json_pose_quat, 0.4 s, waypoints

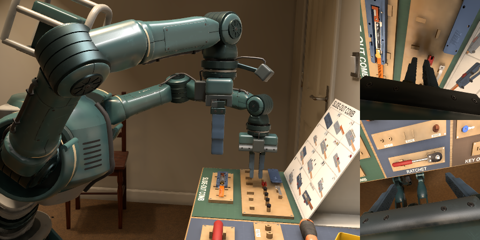R 414 -202 251, 0 0 -100, 0 -100 0, 110. L 541 248 52, 0 0 -100, 100 -5 0, 15. Base. Camera 403 -1007 432, -7 98 -18, 100 8 2
{"right": {"position": [0.414, -0.202, 0.251], "rotation": [0.001, 1.000, 0.000, 0.000], "gripper": 0.110}, "left": {"position": [0.541, 0.248, 0.052], "rotation": [0.002, -0.723, -0.691, 0.001], "gripper": 0.015}, "base": [0.000, 0.000, 0.000]}

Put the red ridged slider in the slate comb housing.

{"left": {"position": [0.566, 0.246, 0.046], "rotation": [0.000, -0.720, -0.694, -0.002]}}
